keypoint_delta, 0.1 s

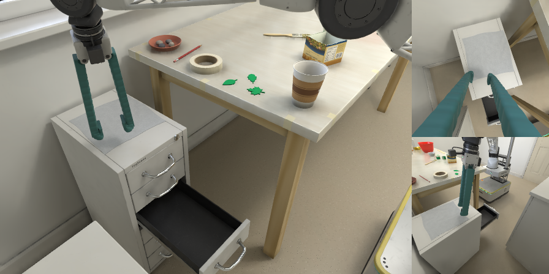R -284 553 716, -8 98 17, 91 0 42, 60. Camera 1248, -1 64 77, 100 1 0

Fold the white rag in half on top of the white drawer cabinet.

R489504504501499507494499503
